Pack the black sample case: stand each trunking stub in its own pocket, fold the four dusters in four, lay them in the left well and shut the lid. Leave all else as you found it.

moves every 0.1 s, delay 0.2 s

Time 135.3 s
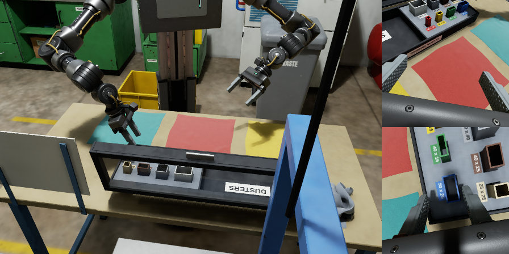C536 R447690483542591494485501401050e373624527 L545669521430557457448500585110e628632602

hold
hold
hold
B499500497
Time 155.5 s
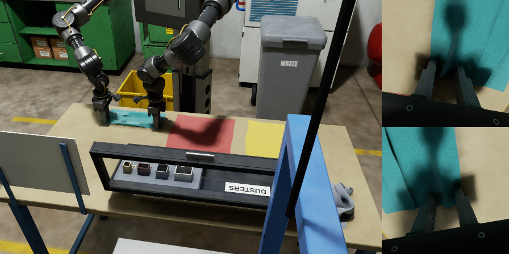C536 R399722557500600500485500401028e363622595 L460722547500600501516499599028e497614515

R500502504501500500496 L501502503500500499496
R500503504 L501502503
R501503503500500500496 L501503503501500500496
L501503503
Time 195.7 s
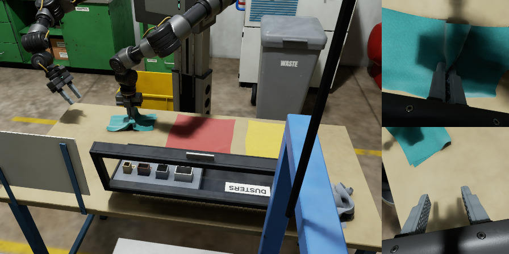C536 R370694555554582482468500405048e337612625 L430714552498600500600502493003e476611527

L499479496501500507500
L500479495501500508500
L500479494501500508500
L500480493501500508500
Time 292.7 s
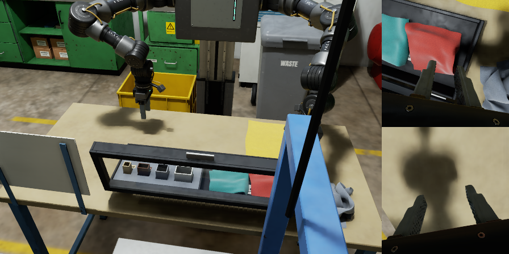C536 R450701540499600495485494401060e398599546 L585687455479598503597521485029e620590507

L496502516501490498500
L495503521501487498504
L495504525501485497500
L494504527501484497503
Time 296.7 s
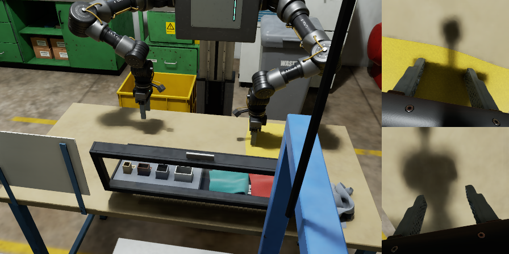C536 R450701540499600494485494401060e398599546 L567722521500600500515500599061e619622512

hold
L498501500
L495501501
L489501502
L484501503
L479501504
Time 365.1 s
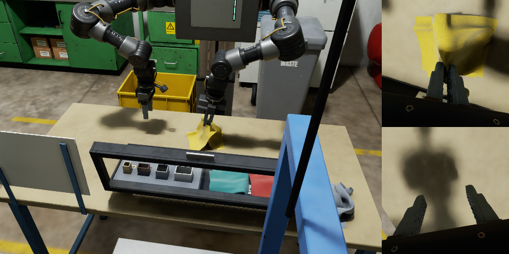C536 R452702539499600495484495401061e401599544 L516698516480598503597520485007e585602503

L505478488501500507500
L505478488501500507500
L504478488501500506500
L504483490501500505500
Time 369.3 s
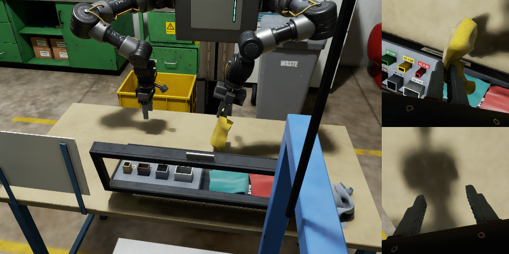C536 R452702540499600495484495401061e401600544 L530673493476597496596523485007e603584504

L517495470493499491500
L516498468494499490500
L516500468494500490500
L516500468493500489500e482490501
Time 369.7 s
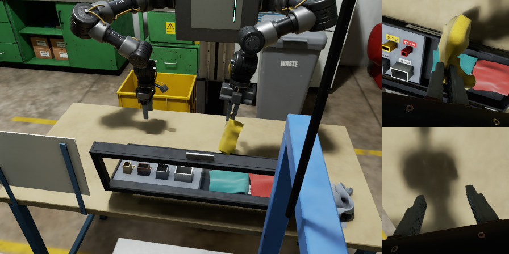C536 R452702540499600495484495401061e401600544 L537671480489599487598509485007e600579504

L517500468493500490500
L516499468493500490500
L516501470493500490500
L514503471494500490500
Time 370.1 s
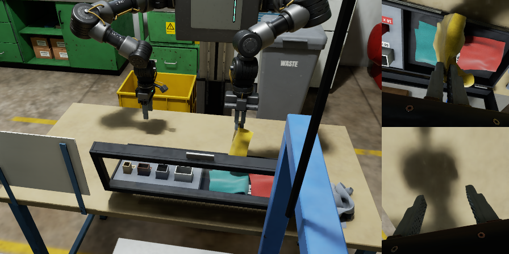C536 R452702540499600495484495401061e401600544 L543671468502598480599495484007e593576504

L512507475496500491500
L510510479497500491500
L508510484498500493500
L505508489499500495500
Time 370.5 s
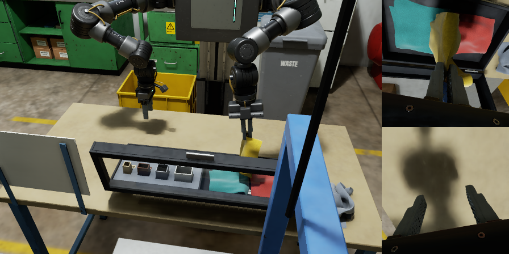C536 R452702539499600495484495401061e401600544 L549674458515595474597481485007e584579504

L503504494
L501501498
hold
hold
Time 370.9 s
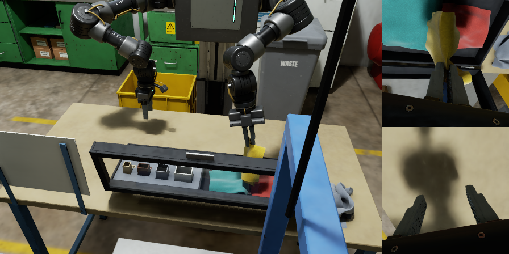C536 R452702539499600495484495401061e401600544 L550676454519594473596476485007e580581504

hold
hold
hold
hold
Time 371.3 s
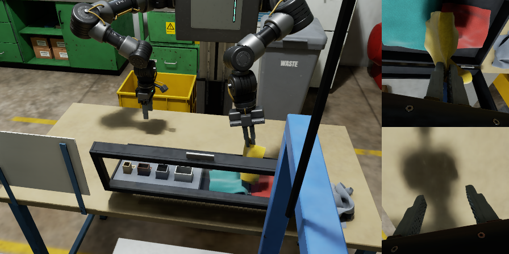C536 R452702540499600495484495401061e401600544 L550676454519594473596477485007e580581504

hold
hold
hold
hold
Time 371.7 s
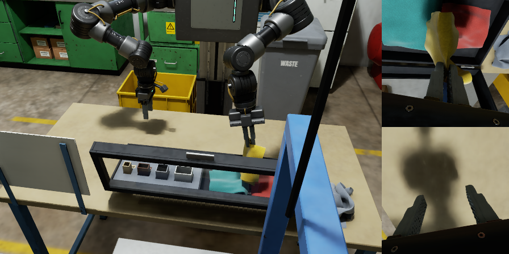C536 R452702540499600495484495401061e401600544 L550676454519594473596477485007e580581504

hold
hold
L503500500500503499500
L506501500500506499500
L509502501500509498500
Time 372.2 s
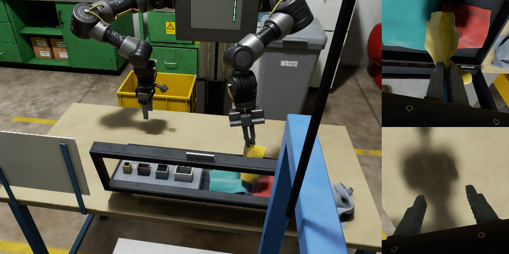C536 R452702540499600495484495401061e401600544 L550676454519594473596476484007e581581504

L512502501500511498500
L513502501500513497500e518502498
L512502501500514497500e520504498
L512503502500514497500e521503499
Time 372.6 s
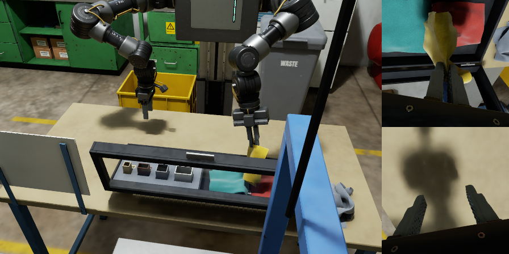C536 R452702540499600495484495401061e401600544 L555676455518594470591473470007e587580504

L512502501500513498500e520503499
L511504501500512498500e516504499
L509506501499511497500e513503500
L505510500498510497500
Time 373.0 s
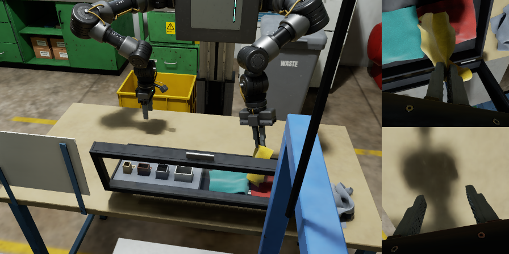C536 R452702540499600495484495401061e401600544 L560678455515593467583470453007e595582503

L501513499497509497500
L498515499496507497500
L495514499496506497500
L492512499497504497500
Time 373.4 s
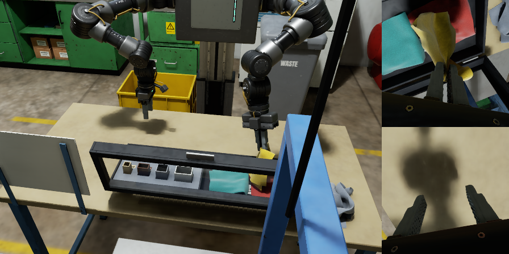C536 R452702540499600495484495401061e401600544 L561683455515591461575464444007e595585503

L489510499497502498500e488513499
L487509499497500499500e489516499
L486509499497500499500e488515500
L484508500497501500500e487511500
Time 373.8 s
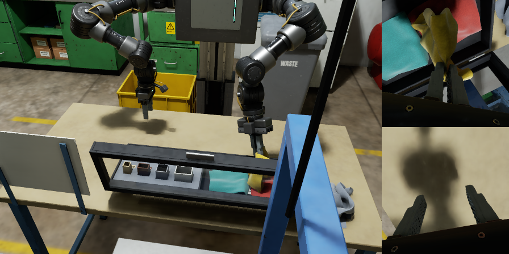C536 R452702540499600495484495401061e401600544 L556687454516589457572459443007e591590503

L483508500497502501500
L482507500497502502500
L483507501497501502500
L483508501497501502500
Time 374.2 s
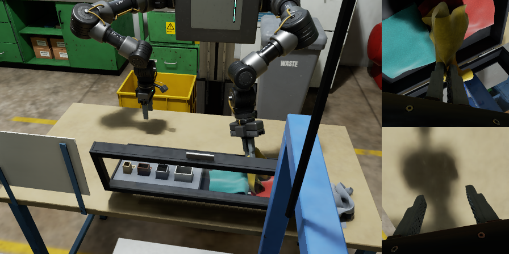C536 R452702540499600495484495401061e401600544 L550691454515587453571458443007e586594503

L482508501498501501500
L483508501498501499500
L483508501498500498500
L484509502498500498500
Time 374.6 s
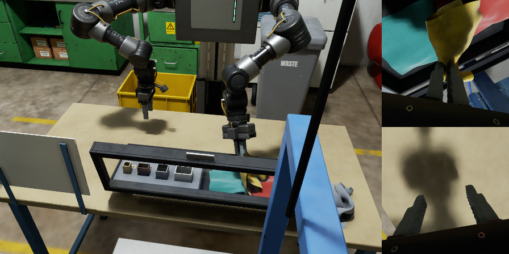C536 R452702539499600495484495401061e401600544 L542694454513586450570456444007e580598504

L484509502
L485510502499500498500
L486510501498500498500
L486511501498500498500
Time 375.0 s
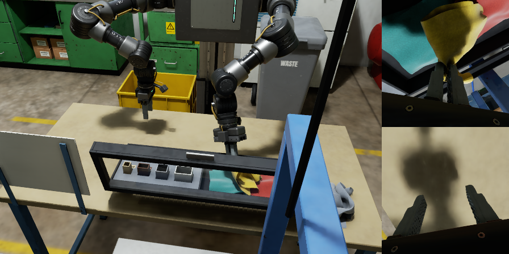C536 R452702540499600495484495401061e401600544 L535699455516584448569453445007e571602505

L487512502
L487512502499500499500
L489513501499500499500e488519507
L491512501e492519506
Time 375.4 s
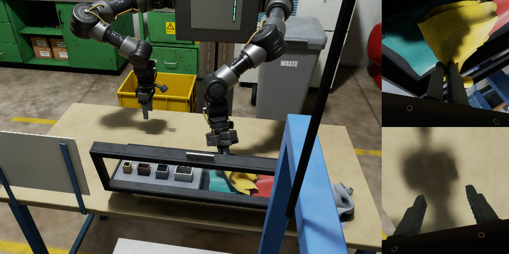C536 R452702540499600495484495401061e401600544 L530703455517583447568451446007e563608508

L492512501499500500500
L494509500
L496507500
hold
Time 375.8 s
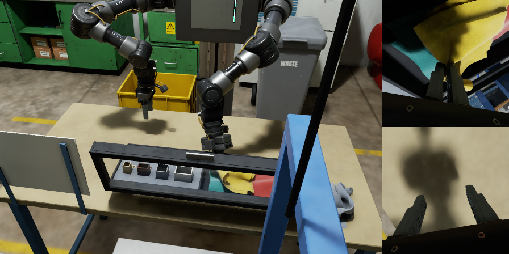C536 R452702539499600495484495401061e401600544 L527708456518582446568450446007e560614511

hold
hold
hold
hold
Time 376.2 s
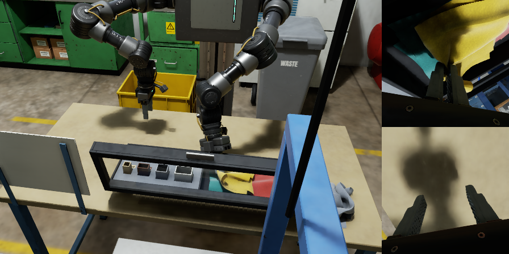C536 R452702540499600495484495401061e401600544 L526709456518582446568450446007e559615511

hold
L498501501
L497503501500500500510
L496504501
L495503501500500500513
L496501501
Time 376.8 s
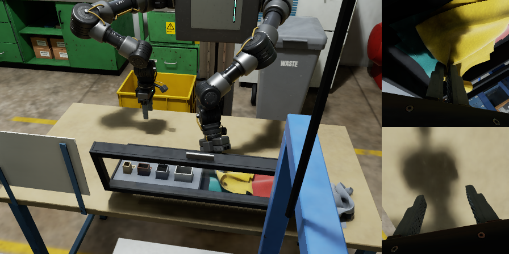C536 R452702540499600495484495401061e401600544 L525710456518582446568450446015e558616512

L497499502500500500506
L498497502
L498495503
L498491504
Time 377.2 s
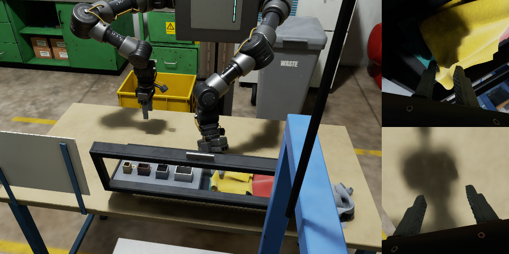C536 R452702540499600495484495401061e401600544 L524710456518582446568450446026e557616512

L499487506500500500503
L499485507
L500484507
L502484505502498501500
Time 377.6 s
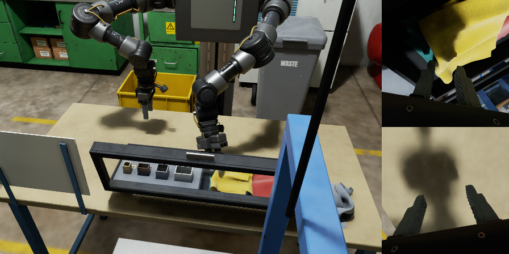C536 R452702539499600495484495401061e401600544 L523706458518582446568450446029e558613511

L504485504504496503503
L507487501506493506500
L510487499508491507500
L511488498509489508500
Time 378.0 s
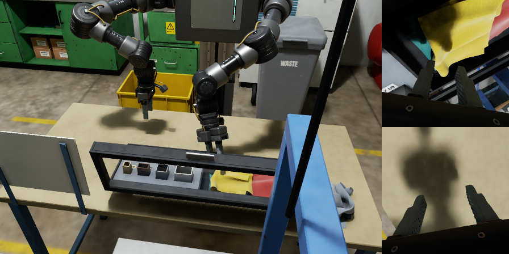C536 R452702540499600495484495401061e401600544 L523699460517585449571454447032e562607509

L511487497510489509500
L511488497510489509500
L511487497509489509504
L511487498509489509500
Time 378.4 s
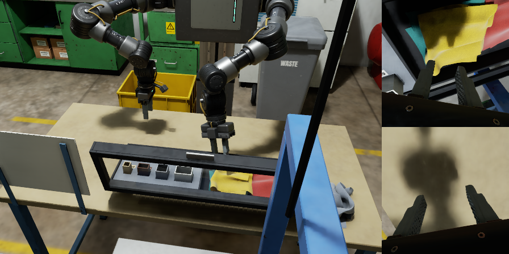C536 R452702540499600495484495401061e401600544 L528694459513592463584470454032e570604506

L511487498509490509500
L509490498508492507500
L506493498506494505500
L503496500503496503500
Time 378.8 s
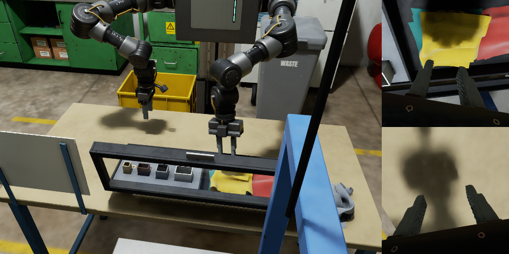C536 R452702540499600495484495401061e401600544 L532689458505597477593486465036e577601504

hold
hold
L500500500
hold
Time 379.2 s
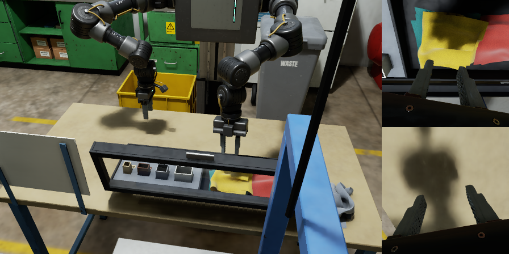C536 R452702540499600495484495401061e401600544 L534688458503598481595491469036e579601504

L502500499500499500500
L506499498500497500500
L513497497501493500500
L520495495501488500500
L525494494501485500500
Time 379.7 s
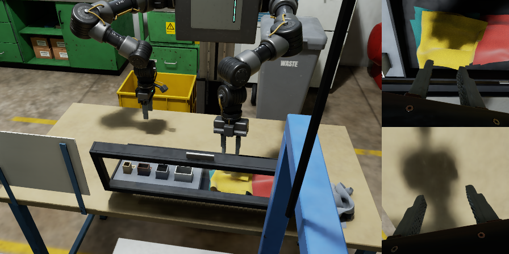C536 R452702540499600495484495401061e401600544 L535687458503598481595491471036e580600504

L528493493500484500500e514490498
L528493493501483500500e511487499
L529493493501482500500e510487498
L528493494501483500503e511489499
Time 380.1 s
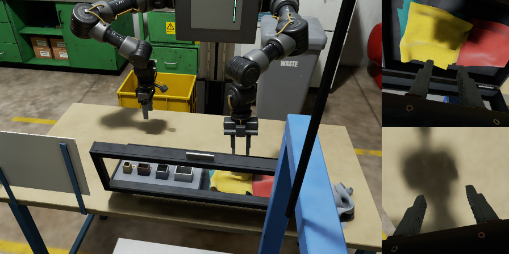C536 R452702539499600495484495401061e401600544 L546685455507598483599491492036e585597503

L528493493500483500500e511488499
L528492492500483500500e509488500
L529493493501483500500e508490500
L529493494501483500500e507493500
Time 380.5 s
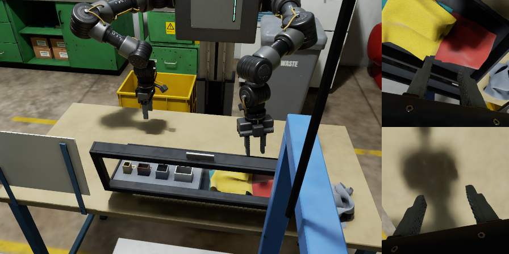C536 R452701539499600495484495401061e401599544 L557682452511598486598492518039e590592503

L528494494501483499500e507496500
L528493493501483500500e507494500
L528496494501483501500e510497500
R500498499 L527493492500483503500
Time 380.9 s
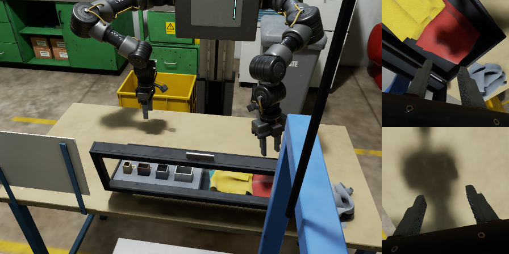C536 R452702540499600495484495401061e401600544 L569680450514599491591491541039e593590503

L527497494499484504500
L527499494499484505500
L527500494499485506500
L527500493498485507500
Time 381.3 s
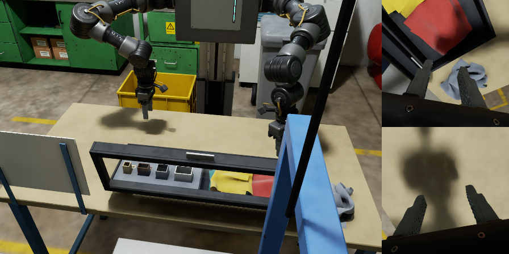C536 R452702539499600495484495401061e401600544 L580678447511599493579496562039e600590503

L526500494498485507500
L526501494498484507500
L527500494499484507500
L527500493499484506500
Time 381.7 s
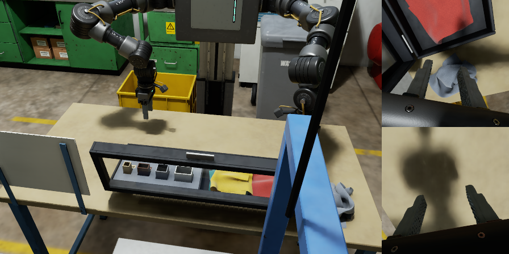C536 R452702539499600495484495401061e401600544 L593678444502600492561505579039e611592504

L527500493498484506500
L526500493498485507500
L527499493498485507500
L526499493499485506500
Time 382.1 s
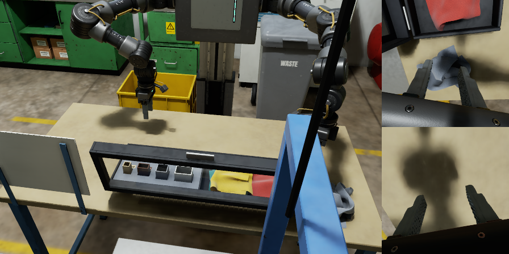C536 R452702539499600495484495401061e401600544 L603678441495599490543511590039e619594506

L524500494499485506500
L520500495499487505500
L515500496499491504500
L509500498499495502500
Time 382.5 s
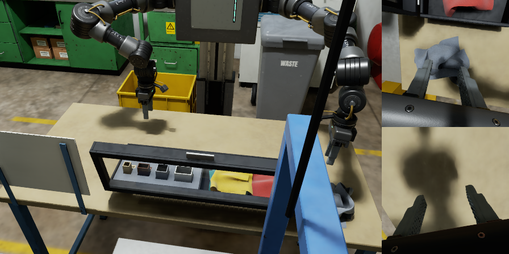C536 R452702539499600495484495401061e401600544 L613678439489598487521515596039e624596508

L504500499
hold
hold
hold
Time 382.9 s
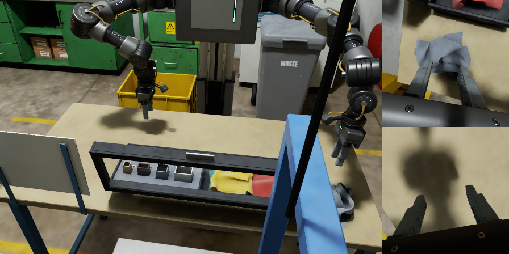C536 R452702539499600495484495401061e401600544 L617678438487598485515517597039e625596508

L503501501500498500500
L507503502499495500500
L512506504499490500500
L517509505499487500500
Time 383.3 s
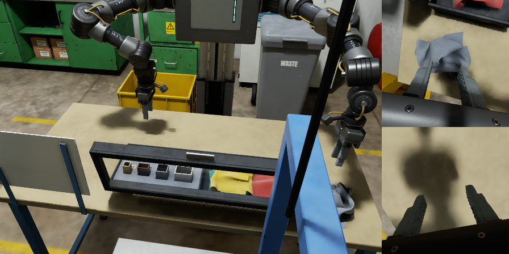C536 R452702539499600495484495401061e401600544 L617678438488598485513517598039e627597509

L519511506499485500500
L521512507499483499497
L521511507499483499500
L521511507499483499500
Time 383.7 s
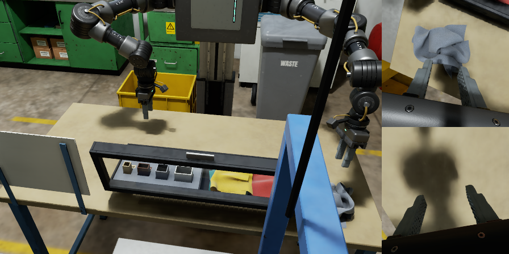C536 R452702539499600495484495401061e401600544 L625683441492598481491519598039e635600513

L521511507499484499500
L521511507499484500500
L521512507499483500500
L520512507498483499500
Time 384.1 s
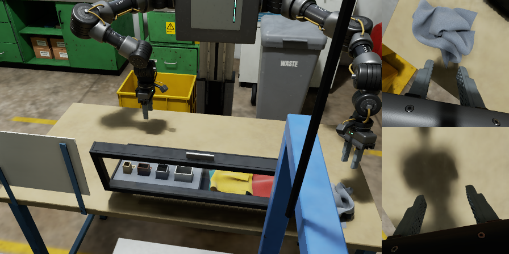C536 R452702539499600495484495401061e401600544 L633687443497598478471520594036e642603517

L520511507498484499500e511504506
L519510506499486499500
L514507505499489500500
L509506504499492500500
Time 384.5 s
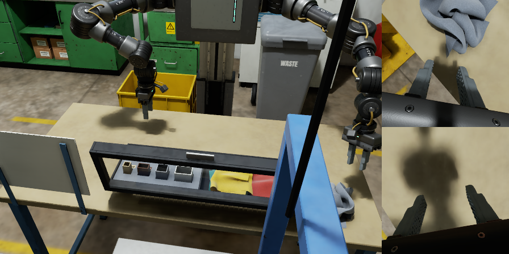C536 R452701539499600495484495401061e401600544 L641692446504597476450522584036e646605520

L505502501
hold
hold
hold
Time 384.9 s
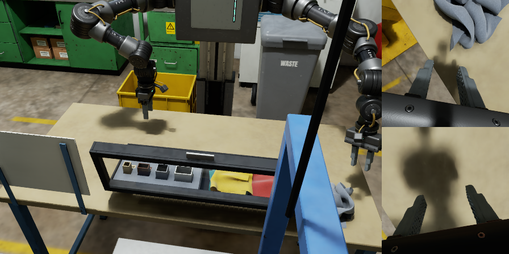C536 R452702539499600495484495401061e401600544 L645694447506597476442523578036e647606521

hold
L499503501499500502497
L500507500497500504494
L501512500494499508500
L501515500492499511500
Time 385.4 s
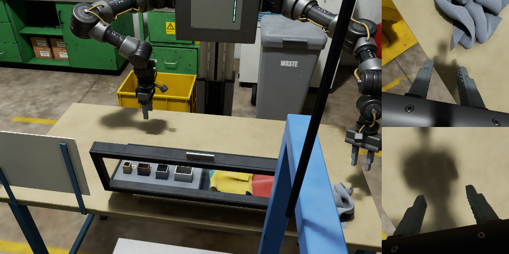C536 R452702539499600495484495401061e401600544 L645695447503597474442523578030e648607522

L501518501490500513500
L500518500489500514495
L500518500489500514500
L500518499489500514500
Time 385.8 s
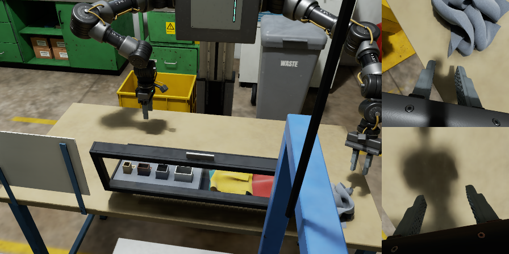C536 R452702539499600495484495401061e401600544 L645701447490593464438523575025e656614530

L501517500489500513500
L501516500490500512500
L502512500492499510500
L501508500495500507500
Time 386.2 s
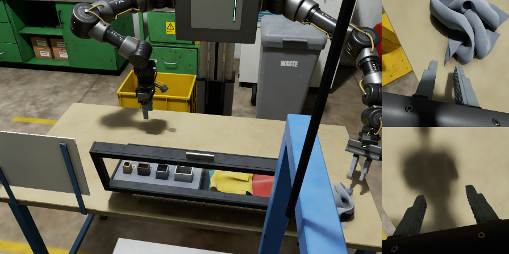C536 R452702539499600495484495401061e401600544 L645708447474583451434521572025e660622537

L500503500497500503500
hold
L500500501
hold
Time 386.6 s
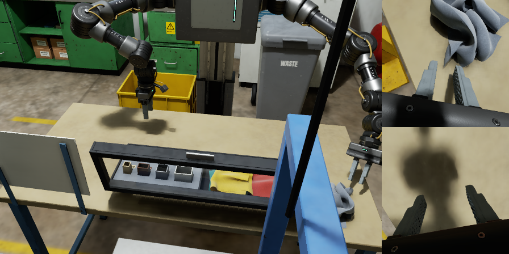C536 R452702539499600495484495401061e401600544 L645711447467577445432521570025e661625539

hold
L499503498500500500497
L497506496
L495509494
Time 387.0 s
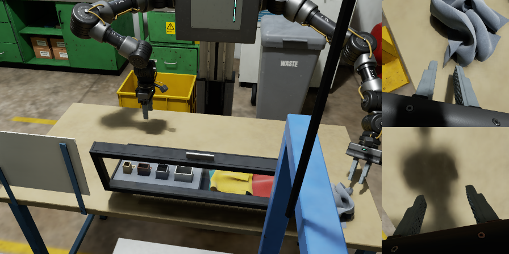C536 R452702539499600495484495401061e401600544 L645711447467577445432521570025e660625539

L495511492
L495512491
L494512491
L495510493
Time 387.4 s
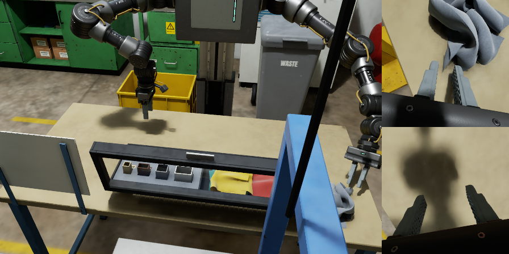C536 R452702539499600495484495401061e401600544 L644715444467577445432520570022e655629535

L497507495
L499504497
hold
hold
